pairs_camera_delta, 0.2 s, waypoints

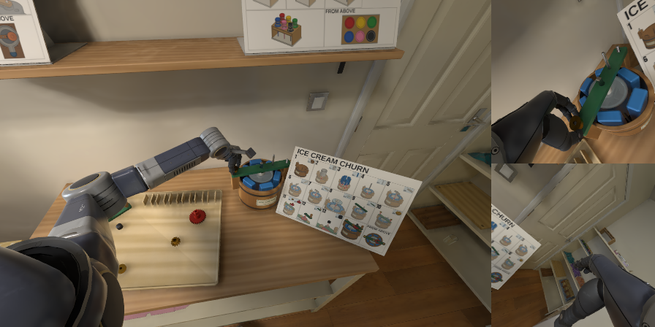R 475 146 306, 39 54 74, 53 -79 31, 96, tips 15 -12 123, 21 106 124, 4 106 125, -13 107 122, -28 104 102. L -45 19 771, -1 73 69, -27 66 -70, 21, tips 16 -28 124, 24 -65 125, 6 -64 125, -10 -42 56, -22 -42 51. Base. Camera 1597, 0 -72 -69

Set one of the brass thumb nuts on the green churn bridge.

R: position x=+0 y=+0 z=+0 rotation rx=+0.0 ry=+0.0 rz=+0.0 | L: position x=+0 y=+0 z=+0 rotation rx=-0.3 ry=+3.0 rz=+2.9 grip=-15 thumb thumb_x=+1 thumb_y=-13 thumb_z=-3 index index_x=-1 index_y=+6 index_z=-2 middle middle_x=+0 middle_y=+6 middle_z=-2 ring ring_x=+0 ring_y=+1 ring_z=+1 little little_x=+0 little_y=+0 little_z=+0 | base forward=+0 left=+0 turn_left=+0.0
